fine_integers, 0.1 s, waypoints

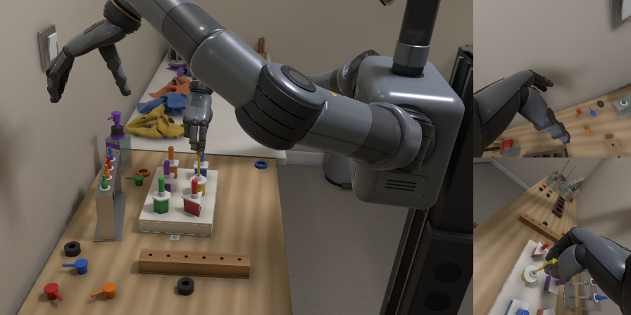R 504 -138 205, 2 0 -100, 1 100 0, 7, tips 16 33 123, 24 56 125, 6 58 125, -14 43 57. L 639 200 462, 0 0 -100, -94 -34 0, 96, tips 17 13 122, 29 -106 123, 6 -107 125, -18 -107 121. Base. Camera 278 961 764, 10 -88 -47, -99 -14 6
50442,-13772,20463,227,31259,-76,722,1649,3319,12339,2426,5575,12486,560,5807,12454,-1354,4269,5653,63916,20021,46204,-25725,17999,-70,9600,1686,1264,12196,2906,-10597,12349,560,-10689,12459,-1799,-10703,12099,0,0,0

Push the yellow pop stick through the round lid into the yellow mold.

50379,-13792,20104,232,31257,-80,0,1751,4205,12073,2426,5067,12273,560,5385,12260,-1339,4233,5686,63894,20034,46215,-25692,18029,-69,9600,1684,1262,12196,2906,-10597,12349,560,-10689,12459,-1799,-10703,12099,72,-1,0
